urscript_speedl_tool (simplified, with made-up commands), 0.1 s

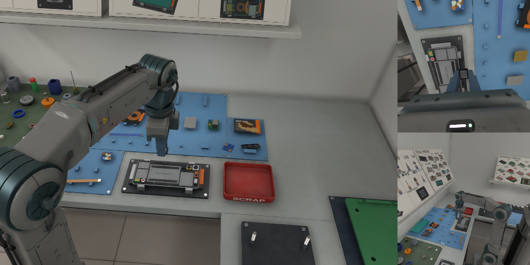R -76 609 606, 1 100 0, 7 0 100, 21. Base. Camera 666, 2 67 74, 100 -3 0

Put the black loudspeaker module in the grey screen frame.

speedl(in_tool([0.110, -0.070, 0.036, 0.00, 0.00, 0.00]), a=5)
rq_move(215)
set_base([0.000, 0.000, 0.00])
